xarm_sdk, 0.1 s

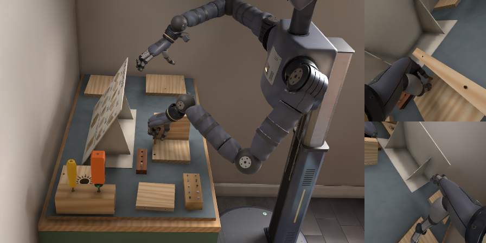R 540 -300 207, 0 0 -100, 91 42 0, 96, tips 15 -36 106, 21 129 107, 4 130 108, -12 131 105, -30 124 85. L 542 36 74, 1 0 -100, -91 42 -1, 6, tips 15 -32 124, 16 -62 125, 7 -43 74, -10 -40 66, -21 -38 59. Base. Camera 641 1447 1093, -11 -83 -55, -99 8 8
right.set_servo_cartesian([539.6, -300.4, 207.4, -180.0, 0.1, 114.8])
right.set_gripper_position(850)
right.move_thumb(15.4, -36.4, 105.6)
right.move_index(21.0, 129.5, 106.9)
right.move_middle(4.1, 130.3, 108.2)
right.move_ring(-12.3, 130.7, 104.7)
right.move_little(-30.3, 124.0, 84.7)
left.set_servo_cartesian([541.7, 35.9, 74.5, -179.5, 0.0, -114.9])
left.set_gripper_position(52)
left.move_thumb(14.9, -31.7, 124.5)
left.move_index(15.5, -61.7, 125.4)
left.move_middle(6.7, -43.3, 73.8)
left.move_ring(-9.7, -40.0, 66.0)
left.move_little(-21.3, -38.5, 59.4)
base.move(0.0, 0.0, 0.0)

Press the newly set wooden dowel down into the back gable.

right.set_servo_cartesian([539.5, -300.3, 207.5, -180.0, 0.1, 114.8])
right.move_thumb(15.6, -36.8, 105.4)
right.move_index(20.8, 128.9, 107.6)
right.move_middle(4.2, 130.2, 108.2)
right.move_ring(-12.2, 130.3, 105.0)
right.move_little(-31.1, 124.7, 84.0)
left.set_servo_cartesian([540.5, 36.2, 67.3, -179.6, 0.0, -115.0])
left.set_gripper_position(53)
left.move_index(15.2, -61.1, 125.4)
left.move_middle(6.6, -43.4, 73.9)
left.move_ring(-9.8, -39.9, 66.0)
left.move_little(-21.0, -38.5, 59.4)
base.move(-0.1, 0.0, 0.0)
